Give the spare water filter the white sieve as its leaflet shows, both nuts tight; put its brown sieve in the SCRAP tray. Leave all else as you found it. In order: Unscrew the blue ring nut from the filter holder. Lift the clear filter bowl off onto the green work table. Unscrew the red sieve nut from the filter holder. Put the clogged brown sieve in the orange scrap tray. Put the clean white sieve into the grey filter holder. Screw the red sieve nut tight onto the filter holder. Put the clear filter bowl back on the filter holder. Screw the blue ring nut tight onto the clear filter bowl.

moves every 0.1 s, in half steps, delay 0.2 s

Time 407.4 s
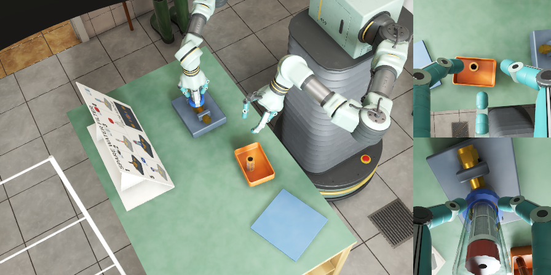C558 R459869534499600500584500446048t500469647i529515647m472517647e483802600 L511836479451584477425472561056t500536646i531482647m469482646e592797447

R501502502499612498500t500500499i496501499
R501504502500614500500m503499499
R501504502500614500500i496501499
R501502502500614500500
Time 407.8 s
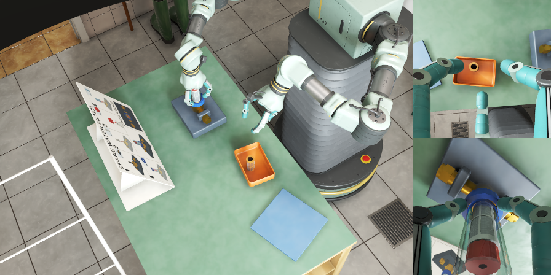C558 R459870533500600500535500406046t500469646i527515646m474515646e483804600 L511836479451584477425472561056t500536646i531482647m469482646e592797447

R502502503500612500500t500502500i496500500m503498500
R501504504500612500500t500507499i491496498m508495498
R501504504500612500500t500511497i486492495m514491495
R501504504500612500500i487492495m513492495
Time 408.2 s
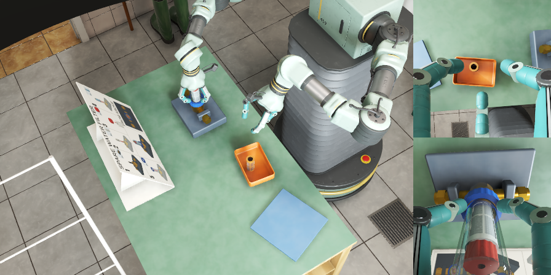C558 R459870533500600500472500404043t500471646i526515646m475515646e483806600 L511836479451584477425472560056t500536646i531482647m469482646e592797447

R502504506500590500500t500505498i492495497m508494497
R504504505500556500500t500503499i494497498m505496498
Rt500502500i496498499m503497499
Rt500501500i497499499m502498499
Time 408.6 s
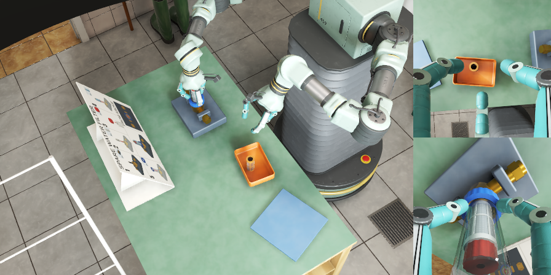C558 R458870533500600500433499426043t500471646i526515646m475516646e483810600 L511836479451584477425472561056t500536646i531482647m469482646e592797447

Rt500499500i498499500m501498500
Ri499499500m500499500
R502496503500500500500i499499500
R502492503t500498501i501500500m499499500
R502488503500490500500t500497500i502501500m497500500
R502488503500448500500t500496500i503502500m496501500
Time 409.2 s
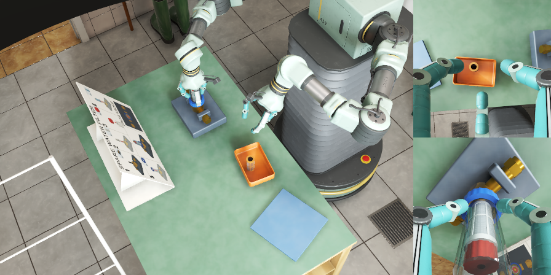C558 R459869533500600500430499429044t500470646i526515646m474516646e483812600 L511836479451584477425472561056t500536646i531482647m469482646e592797447

R502490503500404500500t500497500
R502494503500370500500
R502496503501358502500
R500496503501356502500
